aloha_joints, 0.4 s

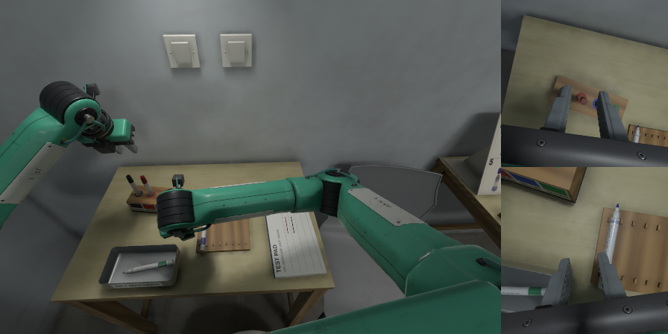R joints 60 8 -84 107 -141 97 81, 480 96 842, 37 7 -93, 19 -98 0, 31. L joints 58 39 -45 106 -128 99 40, 659 231 1005, 43 -5 -90, -11 -99 1, 30. Torso joints 624. Base. Head -11 46. Camera 135 -14 1416, 68 -14 -72, -20 -98 0
[1.013, 0.680, -0.777, 1.854, -2.229, 1.725, 0.699, 0.28, 1.039, 0.139, -1.462, 1.873, -2.459, 1.695, 1.409, 0.28, 0.624, 0.000, 0.000, 0.000, -0.201, 0.800]

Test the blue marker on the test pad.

[1.003, 0.674, -0.765, 1.855, -2.238, 1.731, 0.693, 0.28, 1.114, 0.168, -1.527, 1.878, -2.414, 1.740, 1.726, 0.31, 0.625, 0.000, 0.000, 0.000, -0.201, 0.800]
